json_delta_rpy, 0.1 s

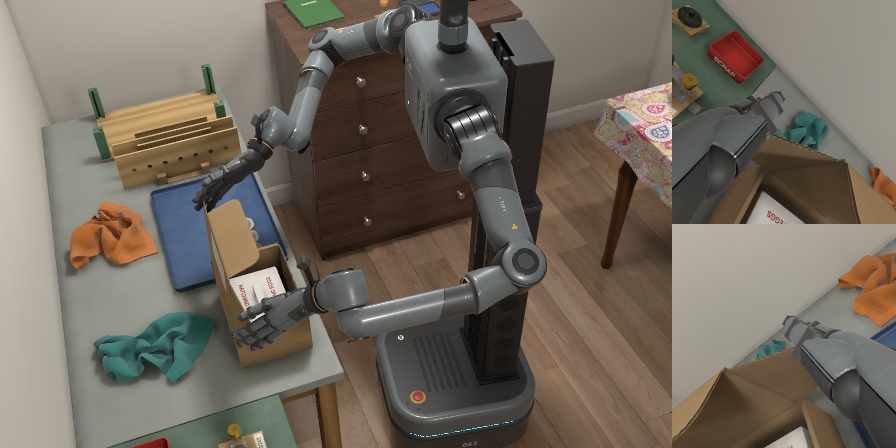R 580 60 251, 11 94 -32, 92 -22 -33, 29, tips 58 103 74, 33 143 96, 6 154 100, -22 144 97. L 542 376 259, 41 -86 -30, -68 -51 52, 28, tips 58 -103 74, 33 -143 96, 6 -153 102, -22 -146 94. Base. Camera 496 1480 1456, -8 -73 -68, -98 16 -6

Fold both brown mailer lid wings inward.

{"right": {"position": {"x": -9.0, "y": 3.1, "z": -0.5}, "grip": 0.29}, "left": {"position": {"x": -7.6, "y": -6.2, "z": -0.8}, "ring": {"ring_x": 0.1, "ring_y": 0.9, "ring_z": 0.9}}}
